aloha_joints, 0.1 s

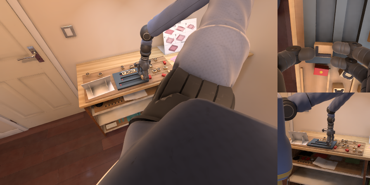R joints 4 111 -39 120 -47 2 150, 427 -695 50, 5 2 -100, 79 -61 3, 28, tips 0 -27 158, 15 24 159, -15 24 160. Torso joints 738. Base. Head -59 51. Camera 92 -75 708, 33 -53 -78, -86 -52 0
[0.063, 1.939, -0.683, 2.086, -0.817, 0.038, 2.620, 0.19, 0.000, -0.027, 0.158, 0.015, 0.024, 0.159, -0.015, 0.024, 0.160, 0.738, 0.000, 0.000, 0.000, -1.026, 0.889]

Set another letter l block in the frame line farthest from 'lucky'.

[0.063, 1.936, -0.691, 2.081, -0.810, 0.036, 2.614, 0.09, 0.000, -0.025, 0.158, 0.015, 0.022, 0.159, -0.015, 0.021, 0.159, 0.738, 0.000, 0.000, 0.000, -1.024, 0.889]
